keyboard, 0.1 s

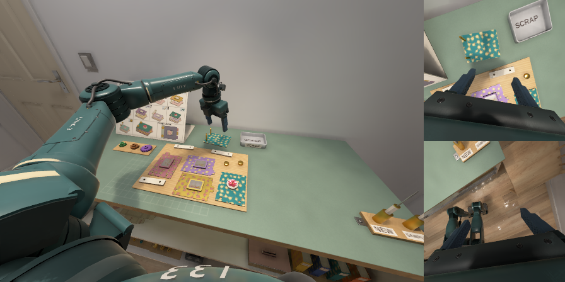R 459 202 -29, 0 100 0, 87 0 -49, 110. L 23 307 541, 17 97 17, 72 0 -70, 80. Base. Head 29 36. Camera 453, 0 59 81, 100 0 0

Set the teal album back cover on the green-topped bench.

L> a9 f4 w14 i1 q8
